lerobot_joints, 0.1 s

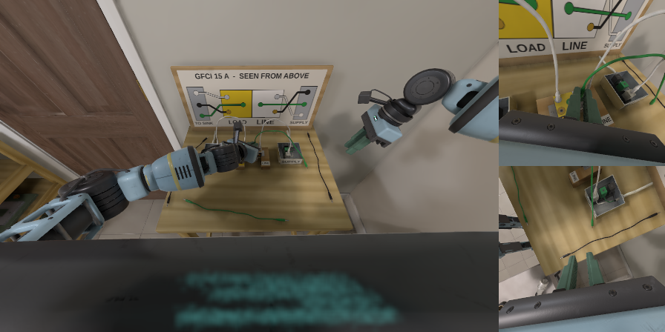R joints 110 65 -100 100 107 -73 -45, 470 -323 184, 6 33 -94, 98 -22 -1, 18. L joints 70 20 -81 91 11 -46 60, 587 -29 83, 75 -44 -50, -51 -86 0, 7. Torso joints 499. Base. Head -1 52. Camera 113 -2 557, 61 -1 -79, -2 -100 0
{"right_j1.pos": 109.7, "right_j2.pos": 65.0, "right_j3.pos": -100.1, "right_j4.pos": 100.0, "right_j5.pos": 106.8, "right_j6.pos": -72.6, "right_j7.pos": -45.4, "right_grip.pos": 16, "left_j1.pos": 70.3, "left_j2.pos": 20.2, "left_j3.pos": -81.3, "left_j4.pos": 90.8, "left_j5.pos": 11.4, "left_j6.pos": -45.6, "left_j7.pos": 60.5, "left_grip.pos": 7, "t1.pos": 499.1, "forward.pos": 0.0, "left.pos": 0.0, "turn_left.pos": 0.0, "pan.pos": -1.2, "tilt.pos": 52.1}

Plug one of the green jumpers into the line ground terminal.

{"right_j1.pos": 109.7, "right_j2.pos": 65.0, "right_j3.pos": -100.1, "right_j4.pos": 99.9, "right_j5.pos": 106.8, "right_j6.pos": -72.5, "right_j7.pos": -45.4, "right_grip.pos": 16, "left_j1.pos": 69.9, "left_j2.pos": 20.1, "left_j3.pos": -81.3, "left_j4.pos": 90.3, "left_j5.pos": 11.0, "left_j6.pos": -45.1, "left_j7.pos": 60.5, "left_grip.pos": 0, "t1.pos": 499.1, "forward.pos": 0.0, "left.pos": 0.1, "turn_left.pos": 0.0, "pan.pos": -1.2, "tilt.pos": 52.1}
